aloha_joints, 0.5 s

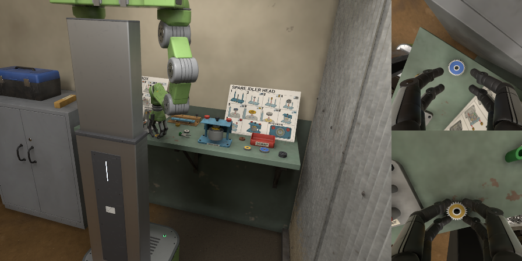R joints -39 -40 51 82 143 114 -73, 285 -28 15, 0 0 -100, -26 -97 0, 19, tips 18 -17 147, 18 18 147, -18 19 147, -18 -19 147. L joints 41 -17 56 65 132 131 -58, 377 452 90, 0 0 -100, 87 50 0, 50, tips 18 33 146, 18 -33 146, -18 -32 146, -18 33 146. Torso joints 806. Base. Camera -1030 -613 626, 89 25 -37, 28 -96 4
[0.707, -0.292, 0.971, 1.140, 2.308, 2.288, -1.017, 0.39, 0.018, 0.033, 0.146, 0.018, -0.033, 0.146, -0.018, -0.032, 0.146, -0.018, 0.033, 0.146, -0.688, -0.704, 0.894, 1.436, 2.488, 1.988, -1.273, 0.15, 0.018, -0.017, 0.147, 0.018, 0.018, 0.147, -0.018, 0.019, 0.147, -0.018, -0.019, 0.147, 0.806, 0.000, 0.000, 0.000]

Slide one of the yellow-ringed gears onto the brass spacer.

[0.708, -0.293, 0.972, 1.140, 2.307, 2.290, -1.018, 0.40, 0.018, 0.033, 0.146, 0.018, -0.033, 0.146, -0.018, -0.033, 0.146, -0.018, 0.033, 0.146, -0.696, -0.751, 0.981, 1.475, 2.422, 2.108, -1.328, 0.00, 0.019, -0.003, 0.141, 0.018, 0.000, 0.138, -0.018, -0.003, 0.138, -0.018, 0.001, 0.138, 0.805, 0.000, 0.000, 0.000]
